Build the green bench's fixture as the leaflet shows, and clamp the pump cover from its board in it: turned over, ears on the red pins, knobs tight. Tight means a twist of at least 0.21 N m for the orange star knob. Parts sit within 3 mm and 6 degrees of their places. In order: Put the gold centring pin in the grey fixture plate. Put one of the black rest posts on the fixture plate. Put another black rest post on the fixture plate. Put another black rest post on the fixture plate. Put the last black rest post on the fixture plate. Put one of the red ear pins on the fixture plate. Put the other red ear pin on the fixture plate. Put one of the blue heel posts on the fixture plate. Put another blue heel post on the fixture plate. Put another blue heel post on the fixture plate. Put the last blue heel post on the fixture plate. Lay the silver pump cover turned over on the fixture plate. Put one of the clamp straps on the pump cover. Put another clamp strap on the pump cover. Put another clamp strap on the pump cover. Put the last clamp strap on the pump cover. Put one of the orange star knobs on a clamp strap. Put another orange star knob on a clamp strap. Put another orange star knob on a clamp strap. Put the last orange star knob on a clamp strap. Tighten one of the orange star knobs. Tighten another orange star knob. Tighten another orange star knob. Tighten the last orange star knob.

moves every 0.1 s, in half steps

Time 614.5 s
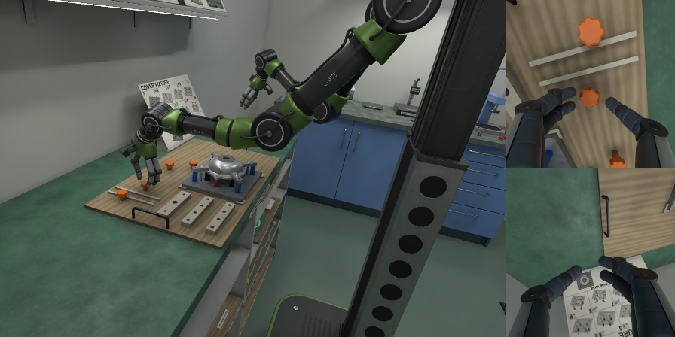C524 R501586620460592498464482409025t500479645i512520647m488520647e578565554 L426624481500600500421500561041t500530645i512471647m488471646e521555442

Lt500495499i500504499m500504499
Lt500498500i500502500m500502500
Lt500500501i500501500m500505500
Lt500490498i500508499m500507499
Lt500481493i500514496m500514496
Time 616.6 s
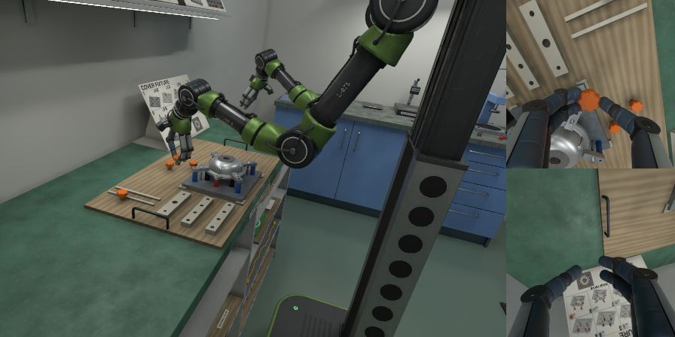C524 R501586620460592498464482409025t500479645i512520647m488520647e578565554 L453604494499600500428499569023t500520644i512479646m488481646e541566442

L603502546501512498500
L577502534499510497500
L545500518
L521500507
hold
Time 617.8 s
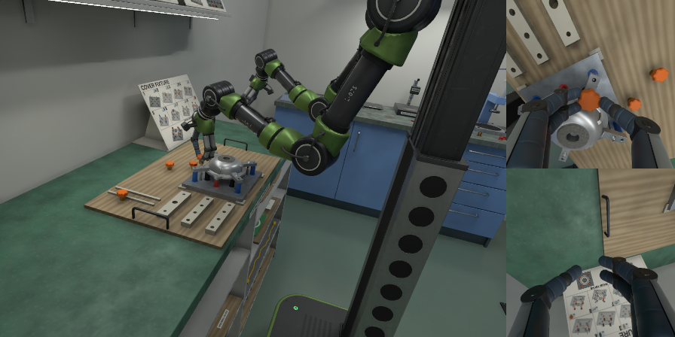C524 R501586620460592498464482409025t500479645i512520647m488520647e578565554 L468605501500600499433501574023t500520644i512479646m488481646e550568441

L503506499
L501508498
L501508498
L501508498
L502508497
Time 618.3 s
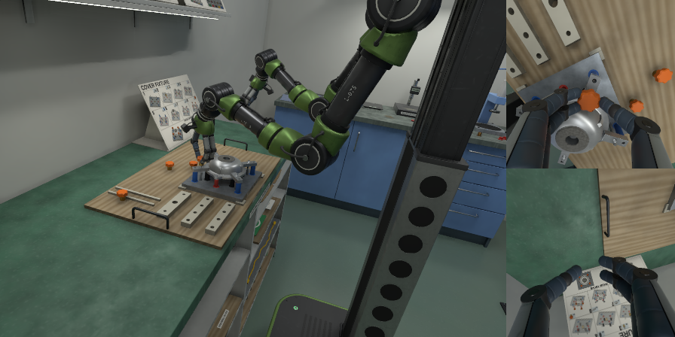C524 R501586620460592498464482409025t500479645i512520647m488520647e578565554 L468607501501600498433502574023t500520644i512479646m488480646e549568441

L502508497
hold
hold
hold
L499500497500536500500
L502500497500570500500
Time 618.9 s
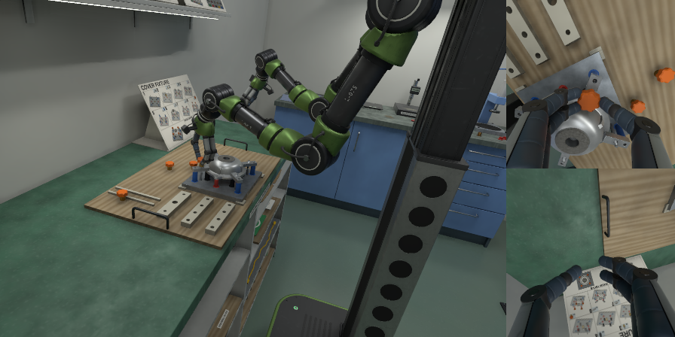C524 R501586620460592498464482409025t500479645i512520647m488520647e578565554 L469608501501600498436502576023t500520644i512479646m488481646e549568441

L502500497500598500500
L502500497502604501500
L503500495502606501500
L501500494502606501500
L501500494500608500500
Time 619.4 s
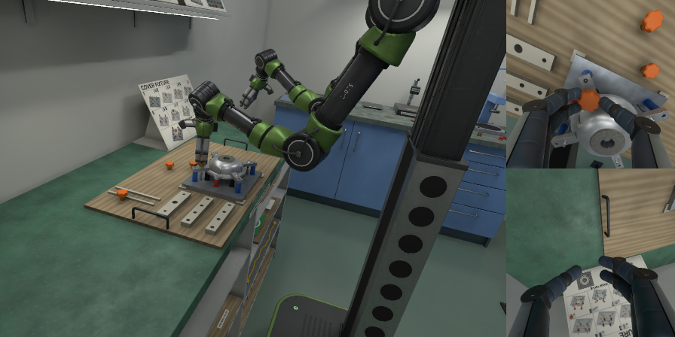C524 R501586620460592498464482409025t500479645i512520647m488520647e578565554 L469608501499600498496502600023t500520644i512479646m488481646e543566442

L501500494500608500500
L501500494500608500500
L499500493501600498500t500485495i500515495m500513495
L498500495501572498500t500495499i500505499m500505499
L500500496499540497500t500501500i500499500m500499500
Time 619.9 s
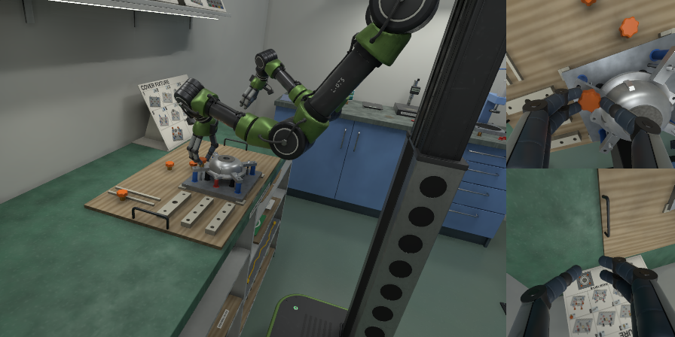C524 R501586620460592498464482409025t500479645i512520647m488520647e578565554 L469608501497600499570502571024t500521645i512480646m488481646e534561447

Lt500501500i500497500m500497500
Lt500502500i500496500m500496500
hold
hold
Lt500501499
L499496497t500504499i500497500m500495500
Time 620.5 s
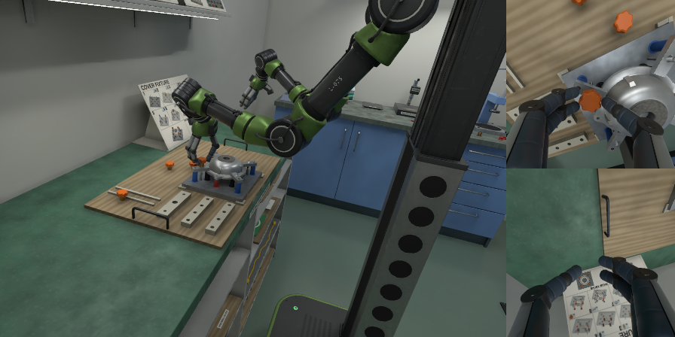C524 R501586620460592498464482409025t500479645i512520647m488520647e578565554 L469608501498600499575502567031t500525645i512476646m488477646e532560447

L495480493502494501500t500506500i500496500m500494500
L484464487502484501500t500504501i500496500
L466458474502464501500
L446464461500444500500t500501501
L431478448500430500500
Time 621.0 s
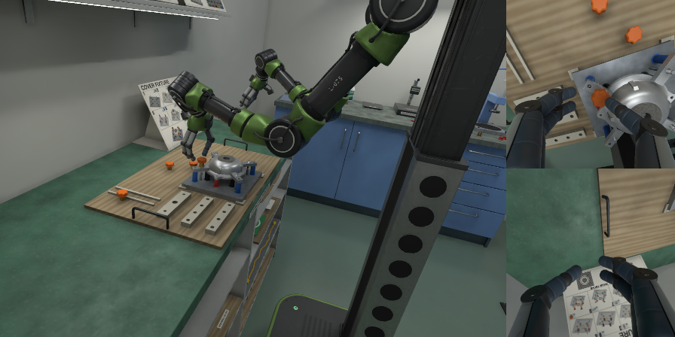C524 R501586620460592498464482409025t500479645i512520647m488520647e578565554 L465603498498600499566502575041t500529645i512471647m488471646e531560446

L422488443502422501500
L420496442502420501500
L422498443502418501500
L422498443502418501500
L422500443502418501500
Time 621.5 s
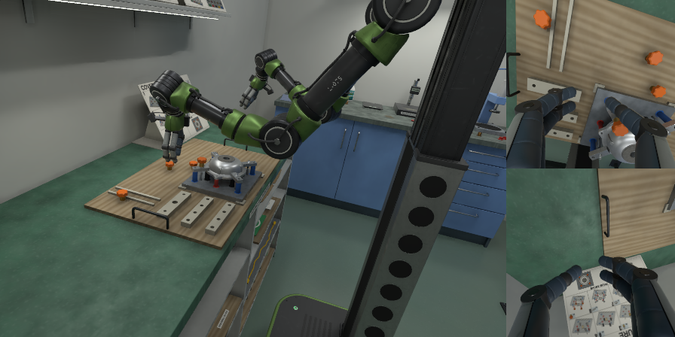C524 R501586620460592498464482409025t500479645i512520647m488520647e578565554 L447601485499600499507501600042t500530646i512471647m488471646e527559440

L422500443502418501500
L420500442502420501500
L420500442501420503500
L422504443501420503500
L422514443501418503500
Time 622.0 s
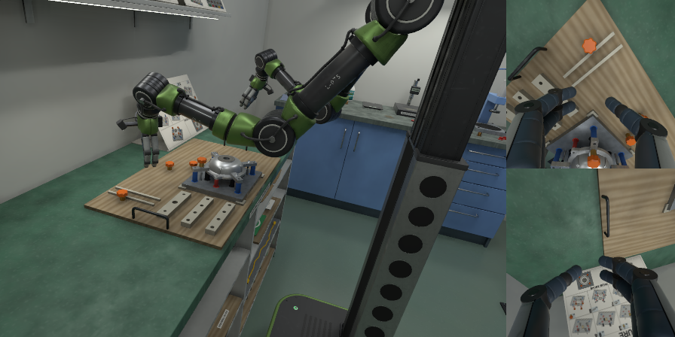C524 R501586620460592498464482409025t500479645i512520647m488520647e578565554 L429601473500600500449500586042t500530646i512471647m488471646e522557437

L423526445501420503500
L430550449499428502500
L441566458499440502500
L463572472499460502500
L481562485499478502500
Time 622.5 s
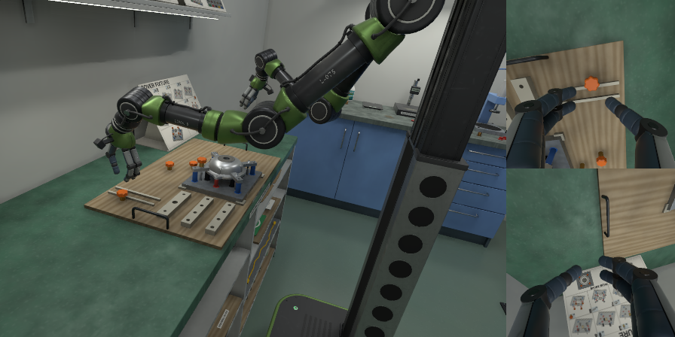C524 R501586620460592498464482409025t500479645i512520647m488520647e578565554 L415612463500600500414500550042t500530646i512471647m488471646e515552436

L495540493
L501518498
hold
L504500500
hold
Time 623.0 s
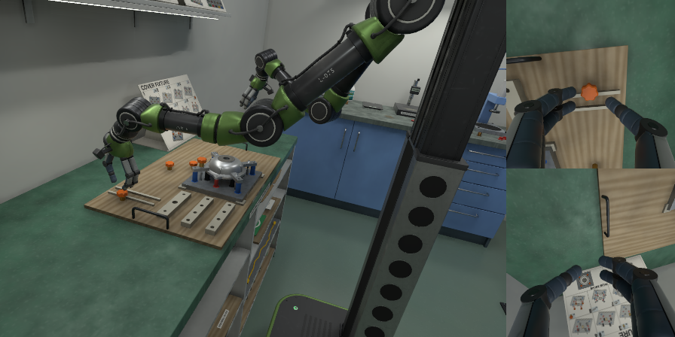C524 R501586620460592498464482409025t500479645i512520647m488520647e579565554 L414617463500600500412500547042t500530646i512471647m488471646e514551437

hold
hold
L503516499
L504534500
L504546500
L503544502t500495500i500504500m500504500
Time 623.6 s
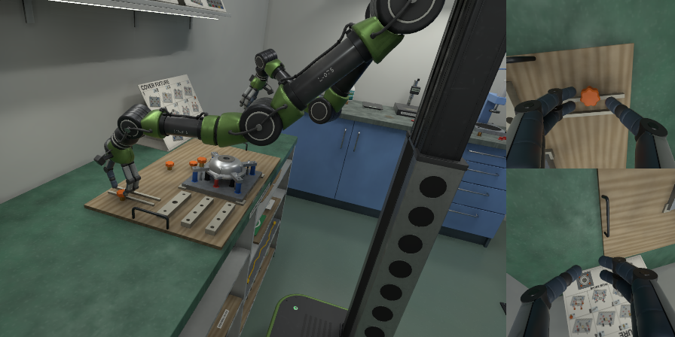C524 R501586620460592498464482409025t500479645i512520647m488520647e578565554 L414622463500600500412500547042t500530646i512471647m488471646e513550437

L502530501502498501500t500489500i500511500m500511500
Lt500493498i500505499m500504499
Lt500497500i500502500m500502500
Lt500499500i500501500m500505500
Lt500501500i500499500m500504500
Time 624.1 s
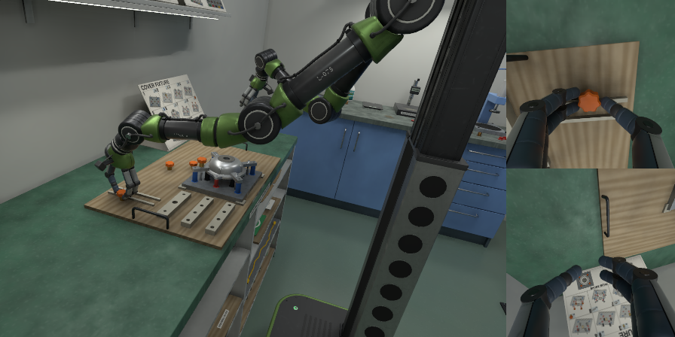C524 R501586620460592498464482409025t500479645i512520647m488520647e578565554 L414626463500600501411499546029t500523645i512477646m488477646e513550437

Lm500504500
Lt500493498i500505499m500503499
Lt500485495i500510497m500508497
Lt500488497i500509498m500506498
Lt500489497i500508498m500508498
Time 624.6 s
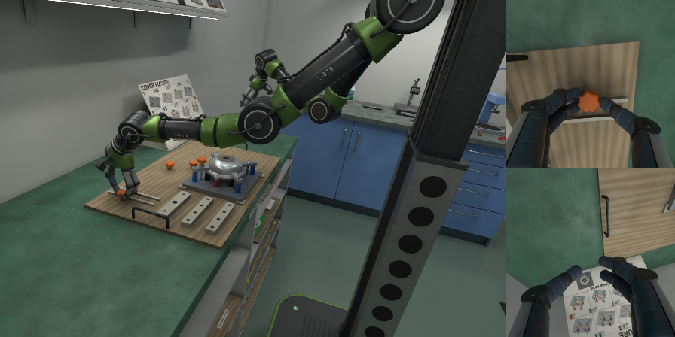C524 R501586620460592498464482409025t500479645i512520647m488520647e578565554 L414626463500600501411499546025t500520645i512478646m488479646e513550437

Lt500488496i500510497m500511497
Lt500486495i500512497m500513496
Li500512496
L503494499t500485494i500513496
L503476499
L505450498
L515414502500502500500
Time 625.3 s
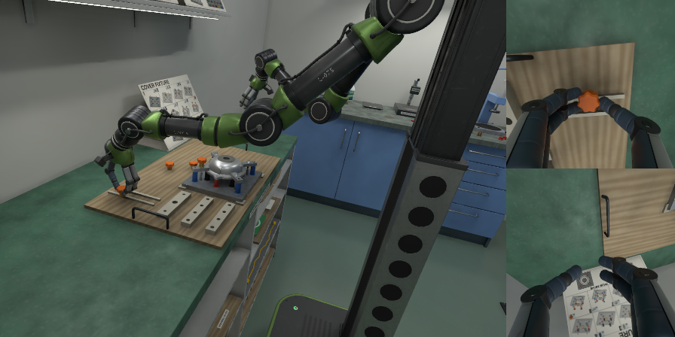C524 R501586620460592498464482409025t500479645i512520647m488520647e578565554 L414623463499600501411499547024t500520644i512479646m488479646e514551437

L532392509500504500500
L572402522500510500500t500485495i500514496m500514495
L613428536500516500500t500482493i500515495m500516494
L645462544499522497500t500480492i500517494m500518493
L655482550499524497500t500479491i500518493
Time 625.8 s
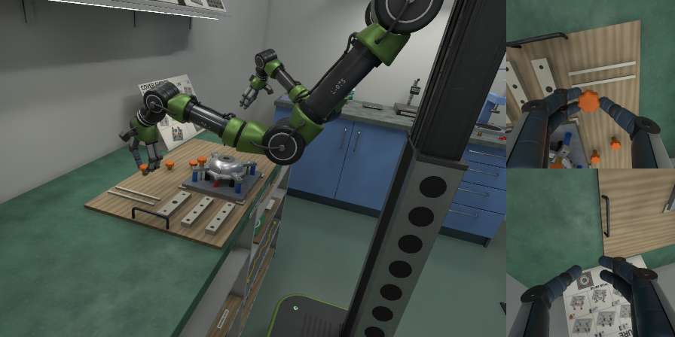C524 R501586620460592498464482409025t500479645i512520647m488520647e579565554 L430605468499600501416499554024t500520644i512479646m488480646e529561436

L657496551499524497500m500518493
L657500551499522497500i500518494
L658500549501522498500
L658500549501522498500
L658502549501524498500
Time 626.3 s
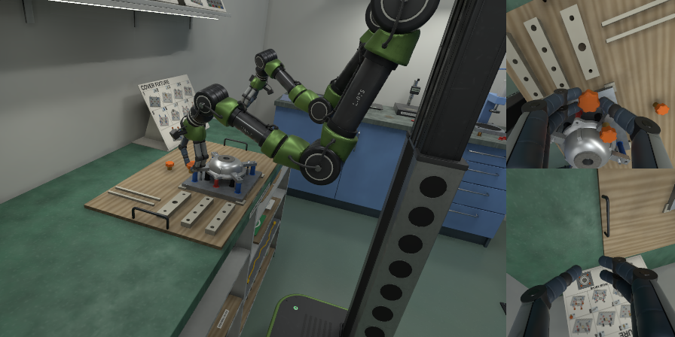C524 R501586620460592498464482409025t500479645i512520647m488520647e578565554 L467604481499600500427499568023t500520644i512479646m488480646e554570433

L654502549501524498500
L646502547499522497500
L634500543499520497500
L611502535501516498500
L582502525501512498500
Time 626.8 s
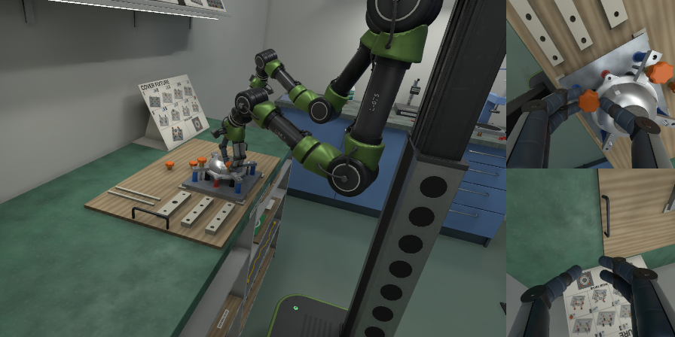C524 R501586620460592498464482409025t500479645i512520647m488520647e578565554 L493604489499600500437500578023t500520644i512479646m488480646e571573426

L550502514
Lt500482493i500516494m500517494
Lt500486496i500512496m500513496
hold
hold
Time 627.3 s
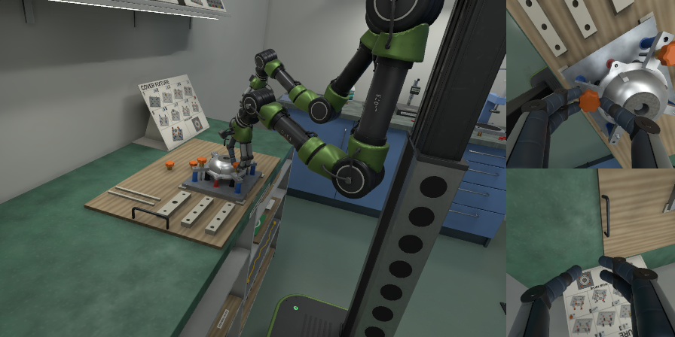C524 R501586620460592498464482409025t500479645i512520647m488520647e578565554 L499605491500600500439500579024t500520645i512479646m488480646e574573424

hold
hold
L501500498498500499500
L501502498496500495500
L501504498
L501506498497500496500
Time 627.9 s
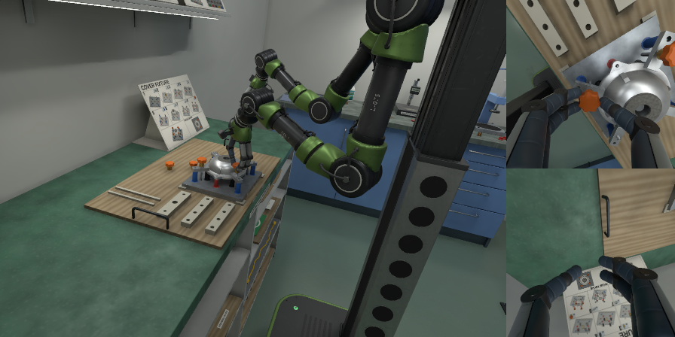C524 R501586620460592498464482409025t500479645i512520647m488520647e578565554 L499605491502600498439502579024t500520645i512479646m488480646e573573425

L501510498
L501510498
L501510498
L502510497
L502508497
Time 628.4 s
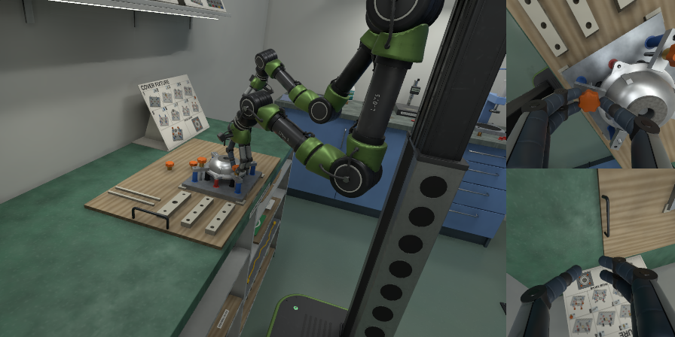C524 R501586620460592498464482409025t500479645i512520647m488520647e578565554 L499608491503600498439503579024t500520645i512479646m488480646e573573425

hold
hold
Lt500483493i500514495m500515494
hold
hold
Lt500484494
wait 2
L501500498500540500500t500481492i500517494m500518493
L502500497500578500500t500480492i500518494m500519493
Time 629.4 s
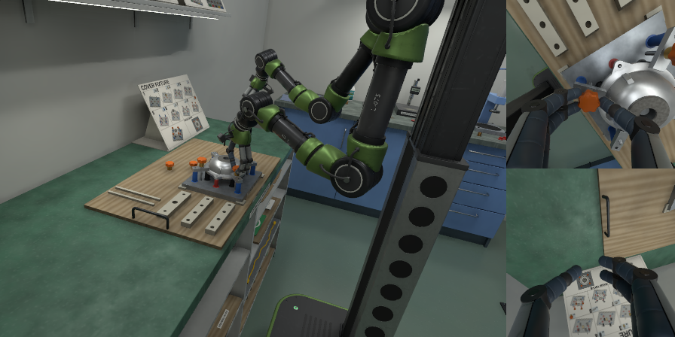C524 R501586620460592498464482409025t500479645i512520647m488520647e578565554 L500608492502600498443503582024t500520645i512479646m488480646e573573425

L502500497500608500500
L502500497501616498500
L502500497501618498500t500479491m500518493
L502500497501620498500
L502500497501620498500
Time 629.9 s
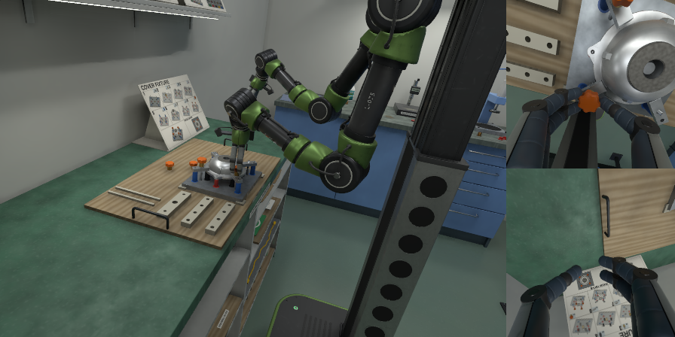C524 R501586620460592498464482409025t500479645i512520647m488520647e578565554 L500608492501600496513503599023t500520645i512480646m488480646e566572429

L500500496501614498500t500484494i500513495m500514495
L500498496501580498500t500494499i500504499m500505499
L500498496500544500500t500501500i500499500m500499500
Lt500502500i500498500m500498500
Lt500502500i500497500m500496500
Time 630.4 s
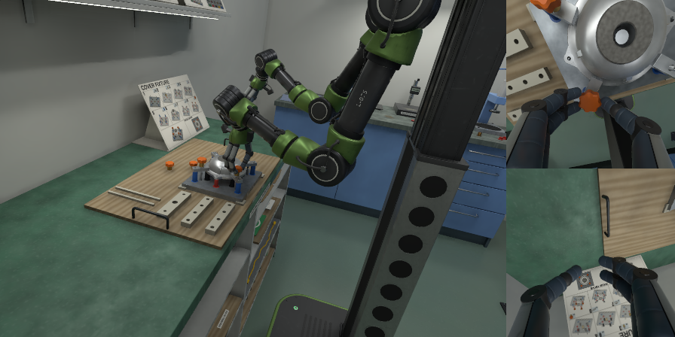C524 R501586620460592498464482409025t500479645i512520647m488520647e578565554 L500608491499600497568503573026t500522645i512479646m488479646e559571434

Lt500502500i500497500
L501500498i500498500
Lt500501499
L500496500t500503499i500497500m500497500
L493482505500496500500t500504500i500496500m500496500
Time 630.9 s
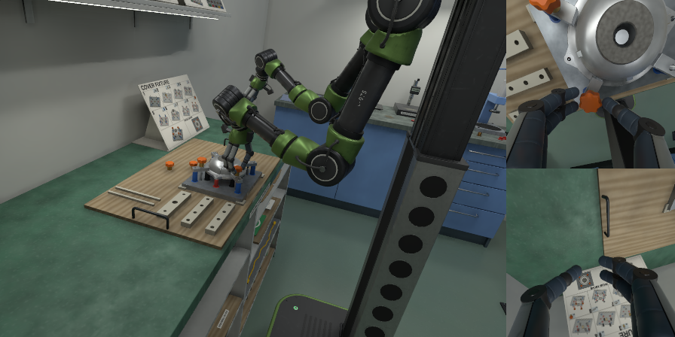C524 R501586620460592498464482409025t500479645i512520647m488520647e578565554 L500608491499600497569503573033t500525645i512476646m488476646e559571434

L481468517500488500500m500496500
L453462543503472499500t500503501i500497500
L428466567503456499500m500498500
L405476589503444499500
L395486597502438501500
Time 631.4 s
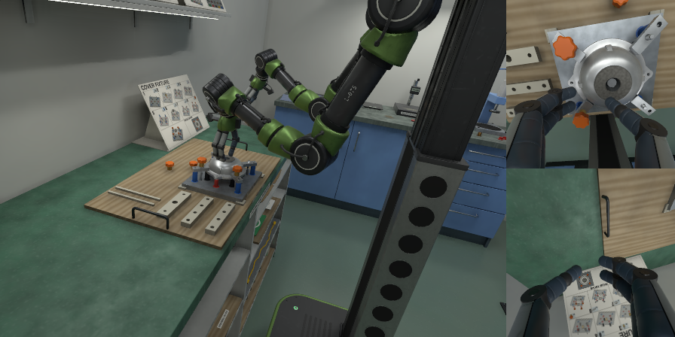C524 R501586620460592498464482409025t500479645i512520647m488520647e578565554 L487602504500600497547502588041t500530646i512471646m488471646e549568441

L392494600503434502500
L393500598503434502500
L396512596503438502500
L405526589503442502500
L420552574503452504500
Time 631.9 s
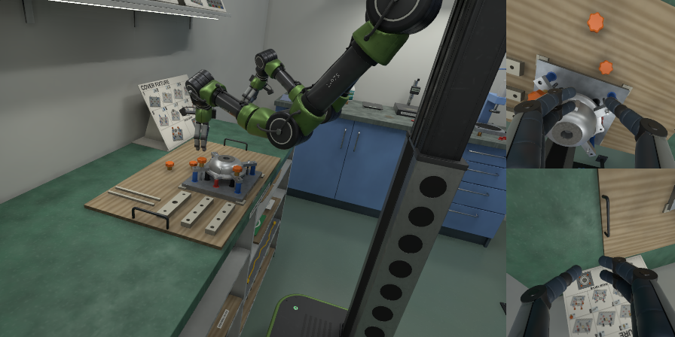C524 R501586620460592498464482409025t500479645i512520647m488520647e578565554 L466603523502600498506502600041t500530646i512471646m488471646e533558455

L438570554504462505500
L462576531503476504500
L481564514
L495540504
L501520498
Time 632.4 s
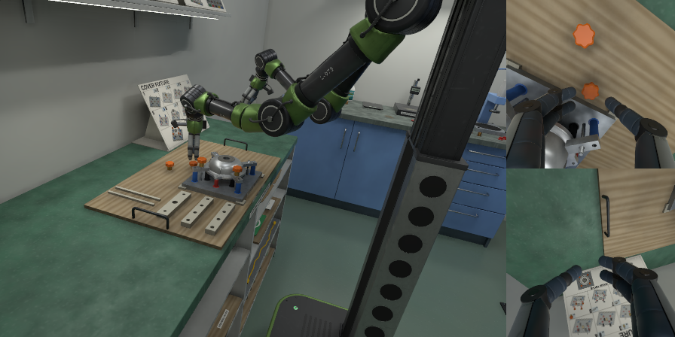C524 R501586620460592498464482409025t500479645i512520647m488520647e578565554 L457617531501600499488501599041t500530646i512471646m488471646e527552461

hold
L502500497502498501500
hold
L502498497
hold
hold
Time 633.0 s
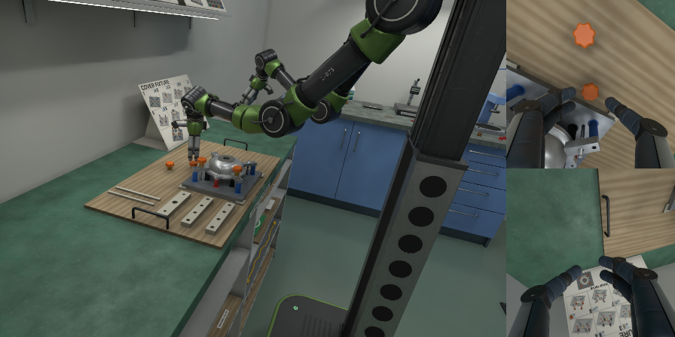C524 R501586620460592498464482409025t500479645i512520647m488520647e578565554 L457618531500600500487500599041t500530646i512471646m488471646e527553460

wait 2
L501516498
L501532498
L503544499500502500500
L503540499t500496500i500503500m500504500
L503526499t500489500i500511500m500512500
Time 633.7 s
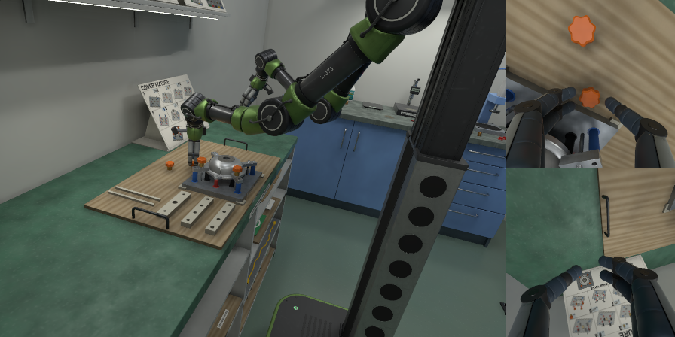C524 R501586620460592498464482409025t500479645i512520647m488520647e578565554 L457623531500600500488500599041t500530646i512471646m488471646e526552461

L501512498t500494499i500504500m500504500
L502502497t500498500m500502500
Lt500499500i500504500m500499500
Lt500501500
Li500504500
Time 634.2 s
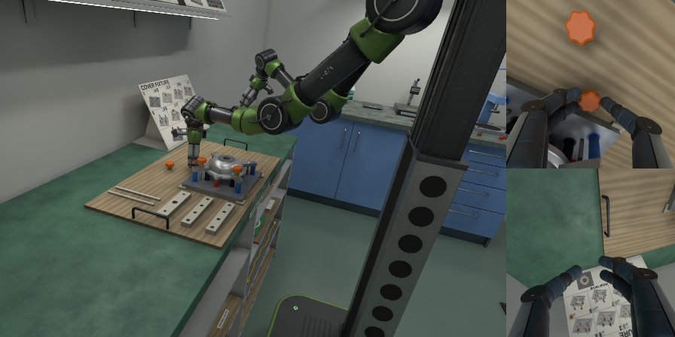C524 R501586620460592498464482409025t500479645i512520647m488520647e578565554 L457626531500600500488500599029t500523646i512478647m488477647e526551461

Lt500496499m500503500
Lt500488496i500506498m500508498
Li500507498m500508498
Lt500489496i500508497m500508497
Lt500488496i500511496m500510497
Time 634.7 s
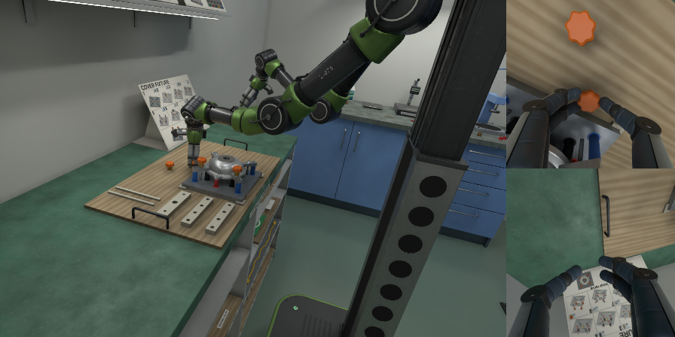C524 R501586620460592498464482409025t500479645i512520647m488520647e578565554 L457626531500600500488500599025t500521644i512479647m488479646e526551461

Lt500486495i500513495m500511496
hold
L502494497i500513496m500511496
L502474497m500511497
L504448497
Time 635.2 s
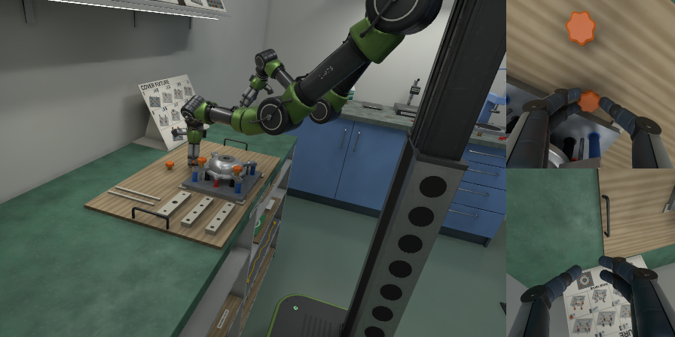C524 R501586620460592498464482409025t500479645i512520647m488520647e578565554 L457625531500600500488500599024t500520644i512479646m488479646e526552461

L512408500499494502500
L528386499499488502500
L569398500500468500500t500484494i500514495m500512496
L605432501500452500500t500482493i500515494m500514495
L614468502501448498500t500480492i500517494m500515495
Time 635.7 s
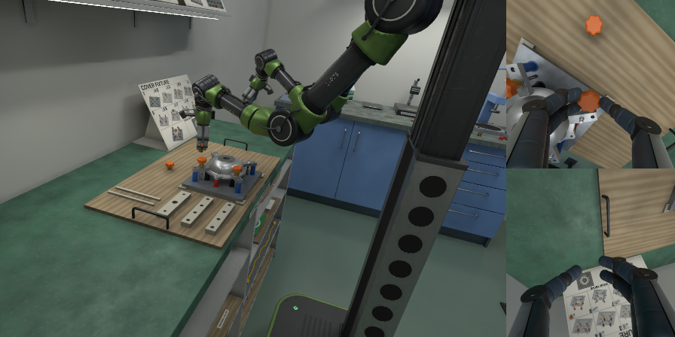C524 R501586620460592498464482409025t500479645i512520647m488520647e579565554 L464607532500600500478500597024t500520644i512479646m488479646e536559457

L593488502500456500500i500518493m500516494
L555496501500474500500t500480492
Lt500482493i500516494m500514495
L505500498t500486496i500513496m500511497
hold
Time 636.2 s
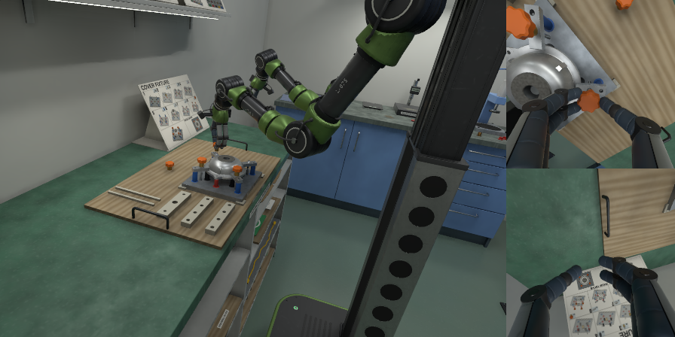C524 R501586620460592498464482409025t500479645i512520647m488520647e578565554 L478604532499600500455500589024t500520644i512480646m488479646e545563454

hold
Lt500486495
hold
hold
hold
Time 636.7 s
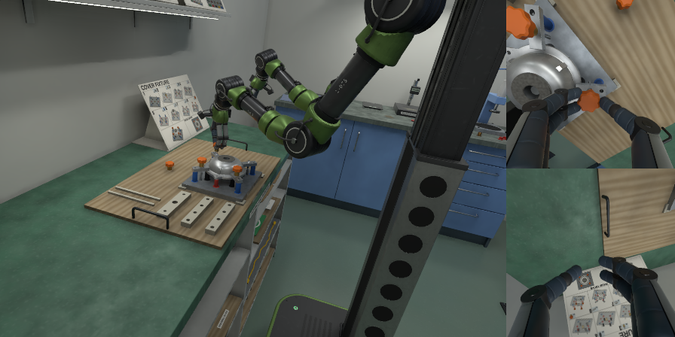C524 R501586620460592498464482409025t500479645i512520647m488520647e578565554 L478605532500600500455500589024t500520645i512479646m488479646e545564454

hold
L501500498501500498500
L501502498499500497500
L501504498
L501506498
L501508498
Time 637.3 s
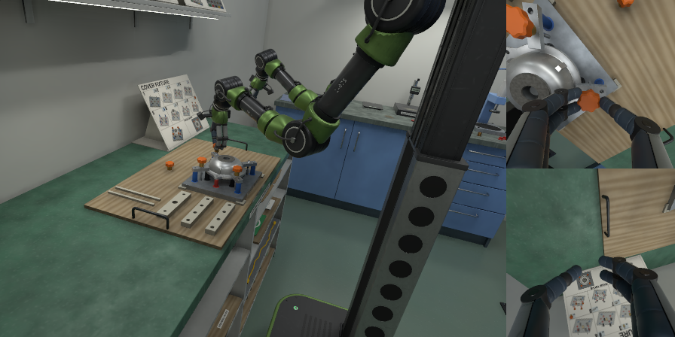C524 R501586620460592498464482409025t500479645i512520647m488520647e578565554 L478606532501600499455501589024t500520645i512479646m488479646e545563455

L501508498
L501508498
L502508497
L502508497
hold
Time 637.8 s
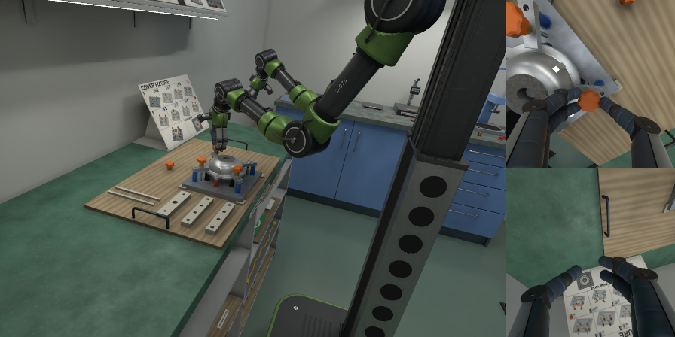C524 R501586620460592498464482409025t500479645i512520647m488520647e578565554 L478608532501600499455501589024t500520645i512479646m488479646e545563454

hold
Lt500484494i500515495m500513496
Lt500486495i500513495m500511496
Lt500484494i500515495m500513496
L501500498500520500500t500481492i500518493m500516494
L501500498500558500500t500479491
L502500497500592500500
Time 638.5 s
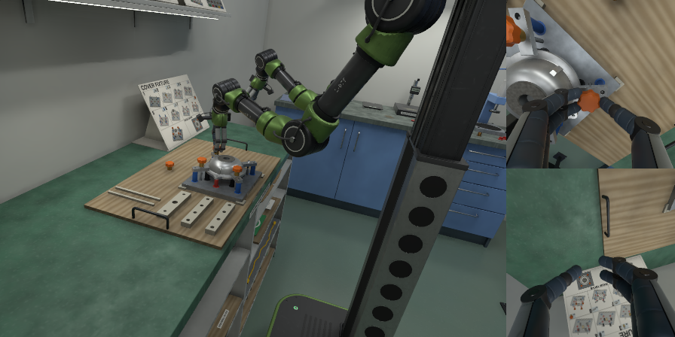C524 R501586620460592498464482409025t500479645i512520647m488520647e578565554 L478608532501600499465502594023t500520645i512480646m488480646e544563455

L502500497501612498500i500518493
L502500497501616498500t500480492
L502500497503618499500
L502500497503618499500
L502500497503618499500
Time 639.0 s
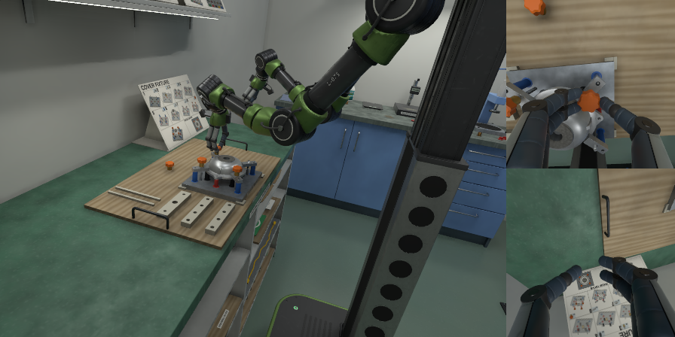C524 R501586620460592498464482409025t500479645i512520647m488520647e578565554 L479608532499600499547501588023t500520645i512480646m488480646e535557459

L500500496501618498500
L500500496501618498500
L500500496499598497500t500489496i500509497m500508497
L500500496499562497500t500499500i500500501m500500501
L502500497500528500500t500501500i500498500m500498500
